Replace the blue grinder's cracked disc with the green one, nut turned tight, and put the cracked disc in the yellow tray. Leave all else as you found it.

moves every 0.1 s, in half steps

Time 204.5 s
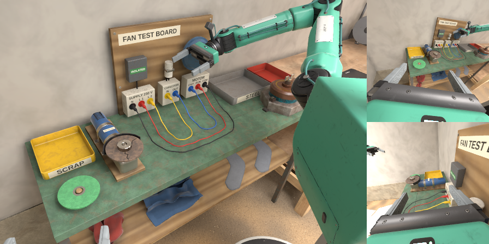C537 R505607469423527442440497580110e635559501 L462592299482534592598501519110e535640232

R502498498 L502498498
B500500495
B500500482
R504498499 B500500465
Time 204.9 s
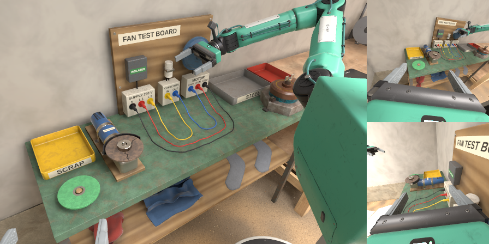C537 R509607473421527445442497582110e638559501 L460592304485534593599501515110e532639234

B500500449
B500500439
L504498501 B500500433
B500500433
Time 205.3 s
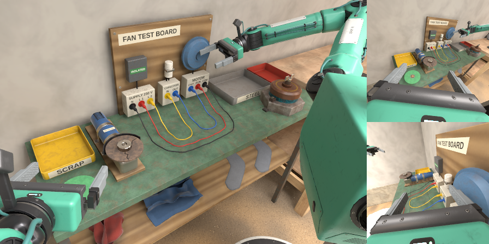C537 R530607489413527458456497590110e664559496 L455592331500534594600501500110e514639251

B500500439
B500500450
B500500465
B500500483
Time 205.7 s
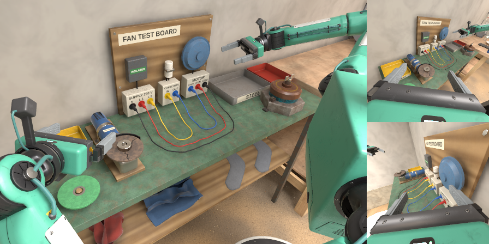C537 R553607502408527472470497595110e685559488 L454592357514535593599501484110e500639268

hold
hold
R490476495478512502460 L503502498500500504460
R478452495454526505460 L506506501501500509460
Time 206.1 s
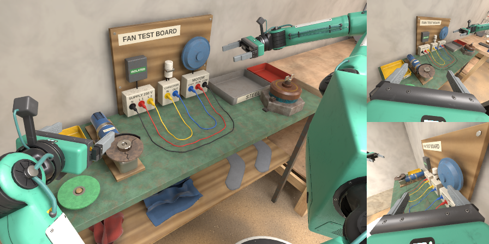C537 R551604502406524475476508597091e686559488 L454593357514535593599503484093e500640269

R465426493442536513464 L508512502502500515460
R457412491441538518500 L508514502503500517460
R462428488450530517500 L507514503502498515460
R471452487464520513500 L507510503501498513474
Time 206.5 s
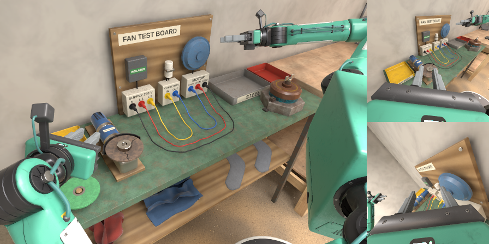C537 R543589500401507492496544590066e689569489 L455596358509535593598514485017e502643268

R476464489469514510500 L506510501501500513500
R478466488470512509500 L506510501501500513500
R473472479464512506500 L506512501502500515500
R463478467453512504500e458586543 L508514502503500517500
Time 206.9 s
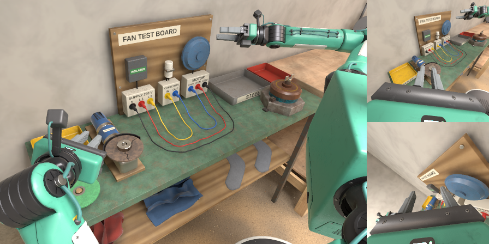C537 R537583496400501500501565576066e686584495 L456598359505534594596525485017e504645267

R456484459445510499500e440568547 L509518504503500520500
R447498446434510492500e424540552 L510520505503498524500
R441518431421508483500e409516554 L510522505504498528500
R437532421412510477500 L512522504504500528500
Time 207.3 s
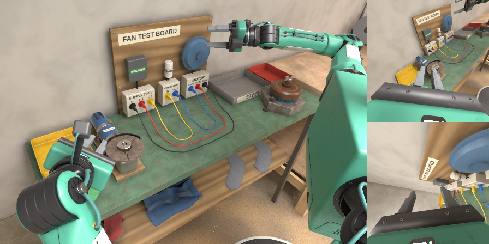C537 R525585484401512504512594533066e671593505 L458603360498533594590542487017e508650265

R438538416409512474500 L512522504504500528500
R437540414406518474500 L510522505505498527500
R438540416406524474500 L510522505505498527500
R438540416405530472500e352488526 L513524506504500528500
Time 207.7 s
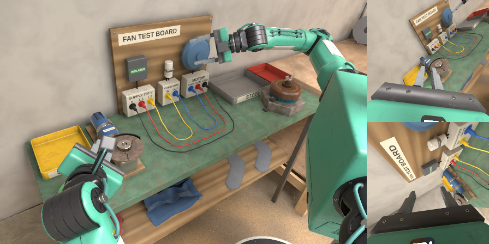C537 R512594467406534503531588464066e644592514 L460608362491529595579560489017e513656264

R438540416403536473500e350486516 L513522506504500528500
R438538416406542474500 L512522504504498528500
R441540417408546473500 L512522504504498528500
R441540417409552472500 L513522506504500528500e531530504
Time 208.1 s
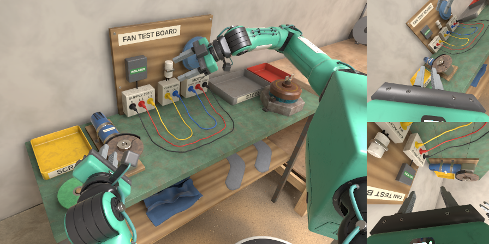C537 R499603449416554501523537410066e612590515 L462613363485524596565576491017e519662263

R441540417413556470500 L513522506504500528500e530530507
R441538417418560471500 L513522506502498527500
R443538416424564469500 L513522506502498527500
R444536417432566470500e369512438 L513520506505500527500
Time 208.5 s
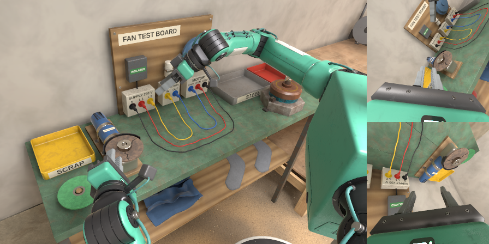C537 R486611431431572499480479404066e582593506 L465618365479519596548587493017e526668263

R444538417436568469500e381514430 L513520506505500527500e521514503
R442536418443568469500e389518423 L513520506504500528500e534526505
R445538419448568469500e396522416 L514522508504498528500
R447536422456568466500e406518413 L514522508504498528500
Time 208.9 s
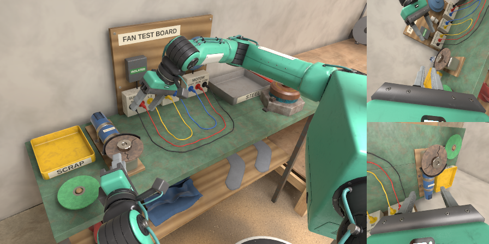C537 R474620414450586497431458441066e558596490 L467623367476511596529596496017e533673264

R453534428462566465500e417514412 L514520508504498528500
R461530437471566461500e427496413 L513520506504500528500
R470530448479566459500e432490410 L513520506504500526500
R479524459487564456500 L511516507504500521500e524518504
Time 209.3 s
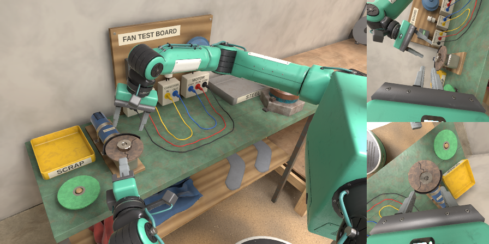C537 R465627401476597498403476489066e542596470 L469628368474504596510600499017e540678265

R484520467492562458500 L510512505502500518500
R490514476495560465500 L509506504502498515500
R497514483499558475500 L509508504502500511500
R499504491500538488500 L505502504
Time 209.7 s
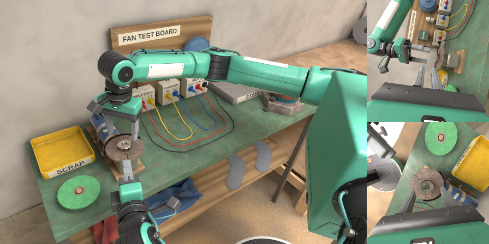C537 R463630396500600500405500531066e534596455 L471630368473500596500600500017e545680265

hold
hold
hold
R502498503500500500500
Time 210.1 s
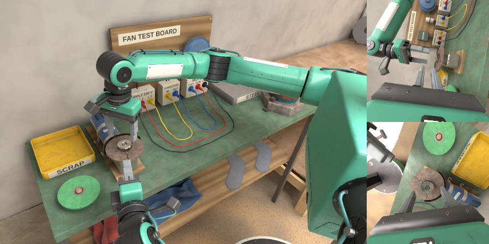C537 R463630396500600500406500533066e533596454 L470630369474500596500600500017e545680265

L504496502
R503498501
hold
L506498501
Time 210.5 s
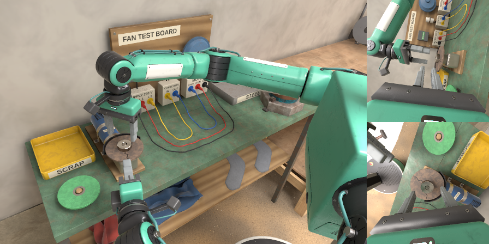C537 R463630396500600500406500534066e533596454 L471630369474500596500600500017e545680265

hold
hold
R504510502500500500488
R504524502
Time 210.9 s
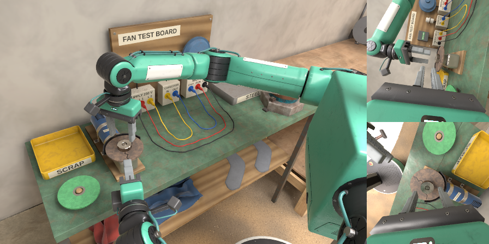C537 R463632396500600500406500533054e533596454 L471630369474500596500600500017e545680265

R506536501 L501498502
R506540501
R506536501498500501500
R504526502
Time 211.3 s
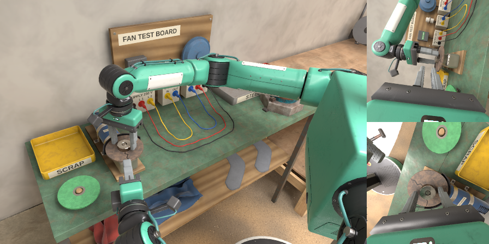C537 R464640396500600500406500534054e534601455 L471630369474500596500600500017e545680265

R504512502
R503504501501500502474
R503498501
hold
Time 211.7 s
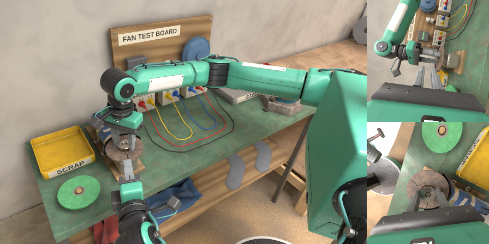C537 R464641396500600500406500534040e534602455 L471630369474500596500600500017e545680265

hold
R503496501500492500500
R503496501500450500500
R503496501500406500500e501490502
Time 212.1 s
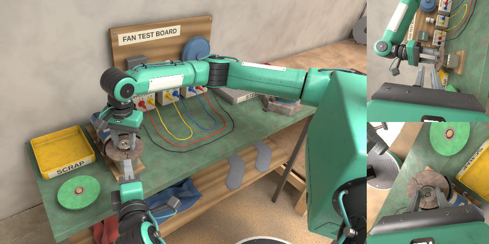C537 R464641396500600500400500510040e534602455 L471630369474500596500600500017e545680265

R503496501500382500500
R503496501500378500500
R503496501502378499500e499488498
R503496501502378499500
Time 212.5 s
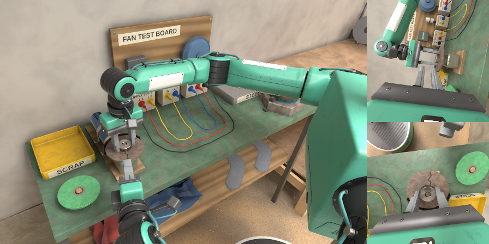C537 R464641396500600500429500429040e534600456 L471630369474500596500600500017e545680265

R503496501503376501500
R503496501503376501500e499490498
R503496501502378499500
R503496501502378499500
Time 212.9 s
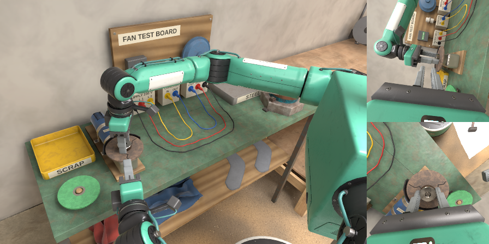C537 R464641396500600499511500401040e534598457 L471630369474500596500600500017e545680265

R503496501503376501500e498492497
R503496501503376501500
R503496501501378502500
R503496501501378502500e500490500
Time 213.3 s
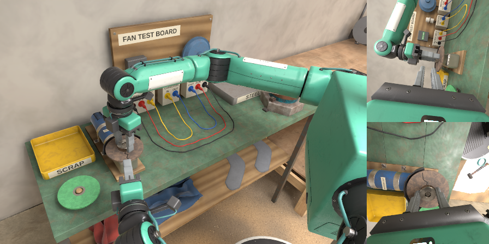C537 R464641396500600499585500447040e534598457 L471630369474500596500600500017e545680265

R503496501501378502500
R503496501501378502500
R503496501501378502500
R503496501502376503500e500496500
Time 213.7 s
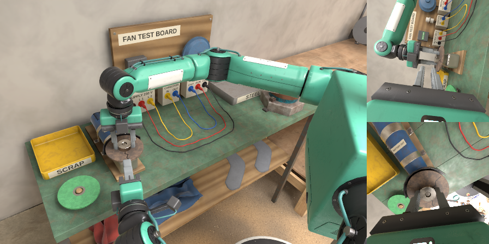C537 R464641396501600499594500533040e534596457 L471630369474500596500600500017e545680265

R503496501502376503500
R503496501501378502500
R503496501500378500500e498496497
R503496501500376500500
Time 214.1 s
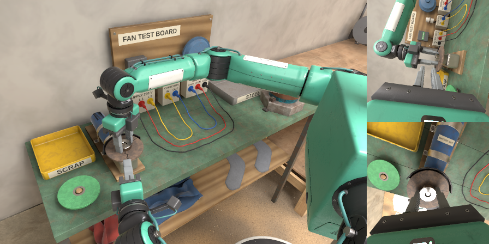C537 R464641396500600500533500594040e534595457 L471630369474500596500600500017e545680265

R503496501500376500500e499492498
R503498501501386502500
R503498501501428502500
R503498501500472500500
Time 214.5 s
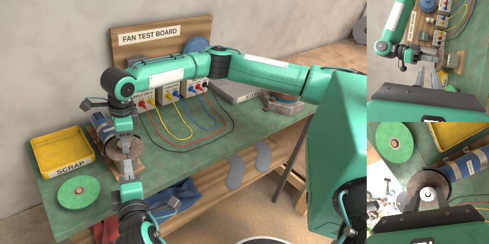C537 R464641396499600500468500595040e534594457 L471630369474500596500600500017e545680265

hold
hold
R503498501500500500512
hold
hold
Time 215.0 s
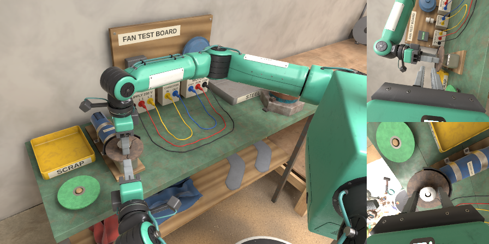C537 R464641396500600500468500595052e534594457 L471630369474500596500600500017e545680265

hold
R504498502500508500500
R503498501500548500500
R503498501500592500500e497498495
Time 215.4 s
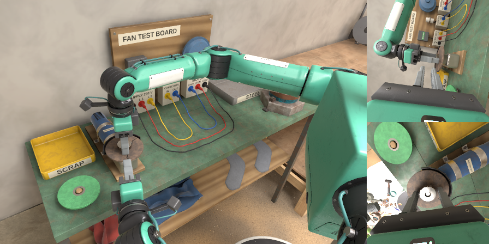C537 R464641396500600500481500598052e534595457 L471630369474500596500600500017e545680265

R503498501500612500500
R503496501498616501500
R503498501498616501500
R501498502500618500500e501504497
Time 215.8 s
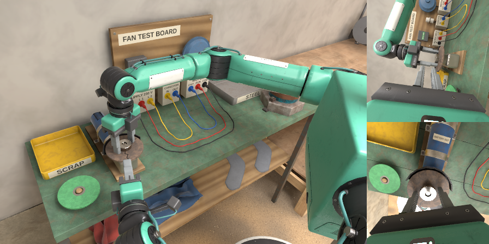C537 R464641396499600500560501580052e534595457 L471630369474500596500600500017e545680265

R503498501500618500500
R503498501500616500500
R503500501498616501500e498506497
R503498501498618501500
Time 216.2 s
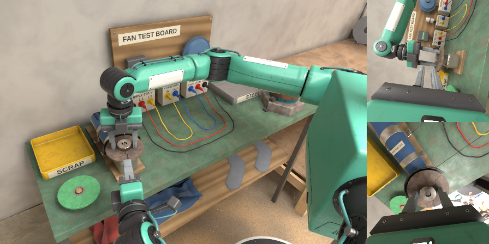C537 R464641396499600500600501507052e534596457 L471630369474500596500600500017e545680265

R503498501497618499500
R503498501497616499500e497504495
R503498501500616500500
R503496501500616500500
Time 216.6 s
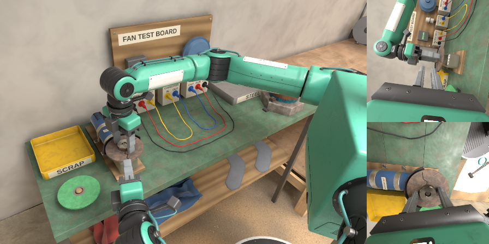C537 R463641396500600500571500429052e534597456 L471630369474500596500600500017e545680265

R503498498498618501500e497504495
R503498501498618501500
R503498501498616501500
R503498501497616499500
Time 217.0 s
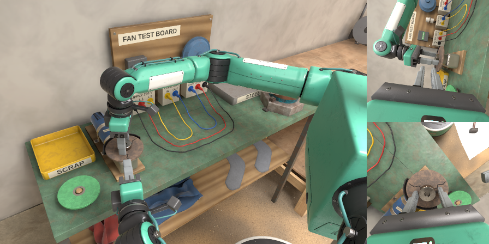C537 R464641396499600500503500400052e534598456 L471630369474500596500600500017e545680265

R503498501499616498500e500504496
R503498501500618500500
R503498501500618500500
R503500501498608501476
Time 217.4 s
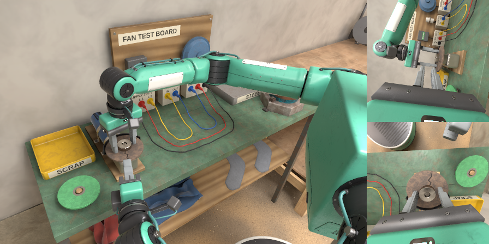C537 R464641396500600500419500441052e534600455 L471630369474500596500600500017e545680265

R501498502498568501500e499502498
R503498501498526501500
hold
R500498500500492500500
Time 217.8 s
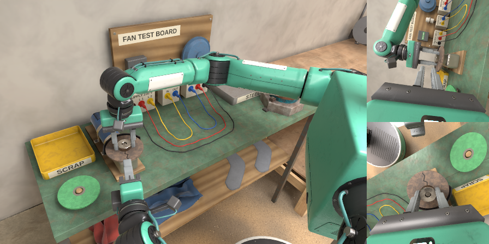C537 R464641396500600500405500468039e534600456 L471630369474500596500600500017e545680265

R500498500500452500500
R500498500501410502500
R500498500501386502500
R500498500501380502500e500490500
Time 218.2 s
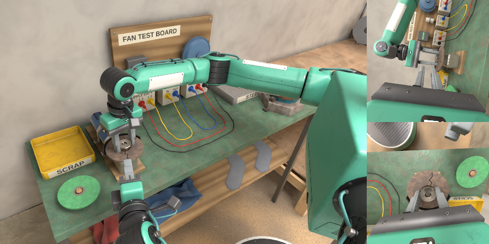C537 R464641396500600500427500432039e534600456 L471630369474500596500600500017e545680265

R499498498501380502500
R499498498501380502500
R499498498501382502500
R499498498501382502500e500490500
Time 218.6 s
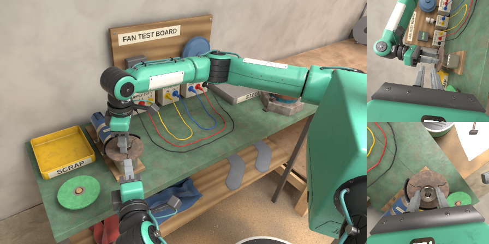C537 R464641396500600500515500401039e534599456 L471630369474500596500600500017e545679265

R499498498501380502500
R498498497501380502500
R500498496501380502500
R500498496501380502500e498492497
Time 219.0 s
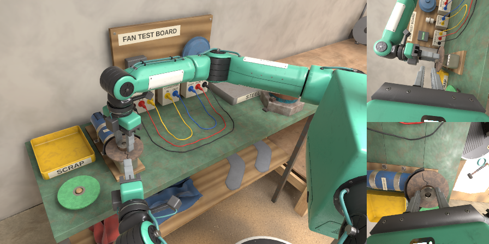C537 R464641397500600500584499446039e534597456 L471630369474500596500600500017e545679265

R500498496501380502500
R500498496501380502500
R501498494501380502500e498492497
R501498494499380503500
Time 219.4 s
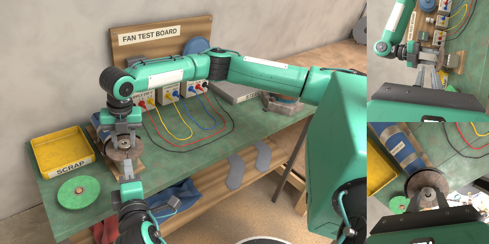C537 R464641397501600500596499529039e534596456 L471630369474500596500600500017e544681265

R501498494499380503500
R501498494501380502500e502496499
R502498496499380503500
R502498496499380503500
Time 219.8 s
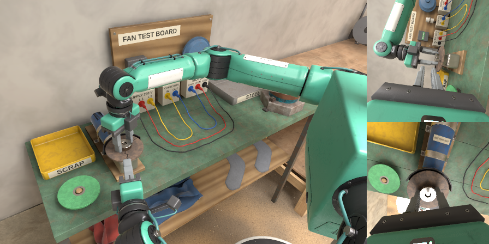C537 R463640396500600500541500591039e534594456 L471630369474500596500600500017e545680265

R502498496500380500500
R502498496500388500500e499494498
R502498496500428500500
R503498498500470500500
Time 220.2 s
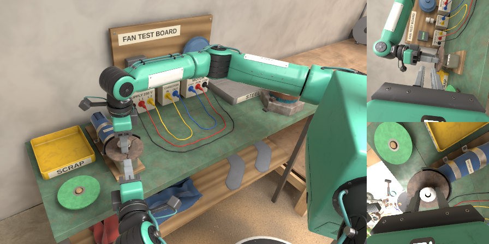C537 R463640396500600500470500596039e534594456 L471630369474500596500600500017e545680265

hold
R503498498
R503498498500500500513
hold
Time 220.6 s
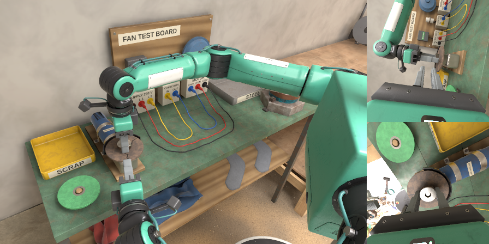C537 R463640396500600500468500595039e534594456 L471630369474500596500600500017e545680265

hold
hold
R503498501498508501500
R503498501498548501500
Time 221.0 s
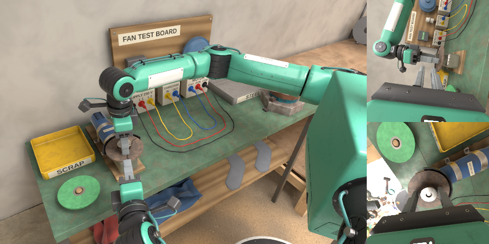C537 R463640396500600500470500595052e534594456 L471630369474500596500600500017e545680265

R504498502500590500500
R501498502500612500500
R503498501500616500500e497500495
R503498501500616500500
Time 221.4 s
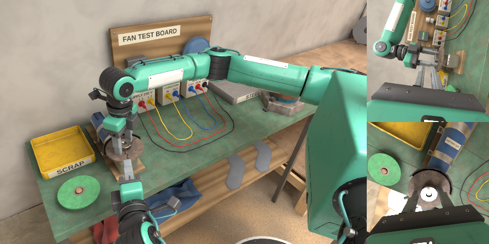C537 R463640396500600500542500591052e534595456 L471630369474500596500600500017e545680265

R503498501498618501500
R503498501498618501500e499502498
R504498502500616500500
R503498501500616500500
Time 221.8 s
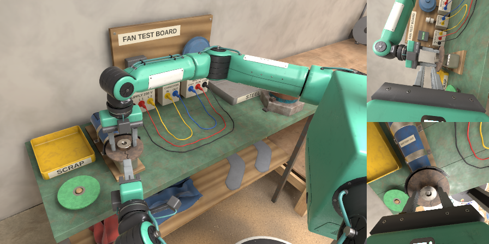C537 R463640396500600500596500528052e534595456 L471630369474500596500600500017e545680265

R503498501498618501500
R503498501498618501500e498506497
R503500501499616498500
R503498501499616498500
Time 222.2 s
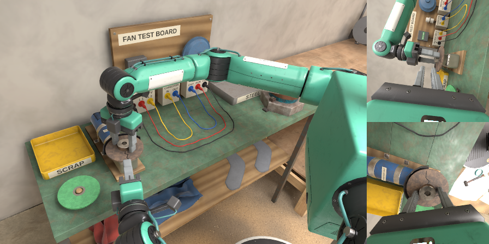C537 R463640396500600500584500446052e534597456 L471630369474500596500600500017e545680265

R503498501498618501500e498506497
R503498501498618501500
R503498501498616501500e498502497
R503498501500616500500
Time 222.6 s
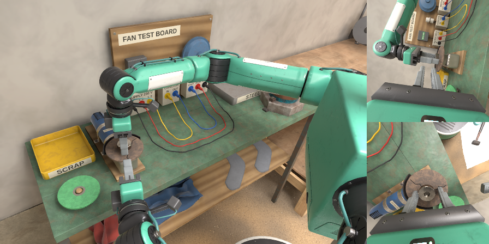C537 R463640396500600500514500401052e534598456 L471630369474500596500600500017e545680265

R503498501500616500500
R503498501498618501500e497508495
R503498501498618501500
R503498501498616501500
